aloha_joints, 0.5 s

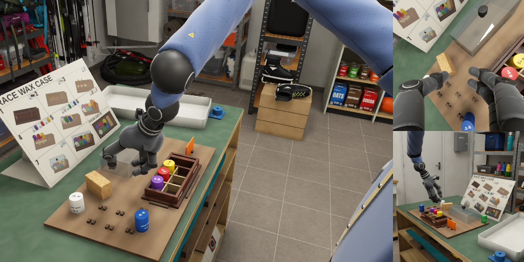R joints 121 6 -120 115 -61 -12 -38, 735 102 127, 50 2 -87, -50 -81 -31, 42, tips 0 -33 176, 15 31 178, -15 32 179. Torso joints 615. Camera 146 590 687, 51 -70 -51, -79 -61 6
[2.117, 0.102, -2.093, 2.015, -1.065, -0.205, -0.660, 0.27, 0.000, -0.033, 0.176, 0.015, 0.031, 0.178, -0.015, 0.032, 0.179, 0.615]

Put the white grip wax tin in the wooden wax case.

[2.096, 0.020, -2.096, 1.872, -0.987, -0.160, -1.068, 0.27, 0.000, -0.033, 0.176, 0.015, 0.031, 0.178, -0.015, 0.032, 0.179, 0.615]
